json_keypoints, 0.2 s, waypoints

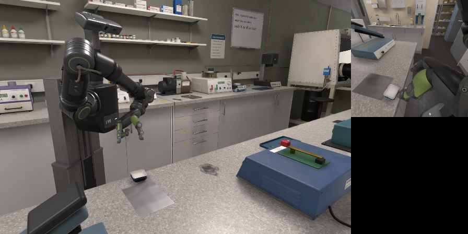R 328 -172 130, 49 -43 -76, -68 -73 -2, 47, tips 16 8 114, 17 91 112, 6 50 71, -12 46 64, -26 44 58. Camera 736 -793 406, -33 91 -26, 94 35 0
{"arm": {"points": [269.5, -120.7, 221.8, 350.5, -147.7, 131.1, 305.3, -196.6, 129.8], "thumb": [16.4, 7.9, 113.7], "index": [16.5, 91.1, 111.5], "middle": [6.5, 50.3, 70.5], "ring": [-11.8, 46.3, 63.5], "little": [-25.9, 43.5, 57.5]}}

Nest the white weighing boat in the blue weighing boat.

{"done": true}
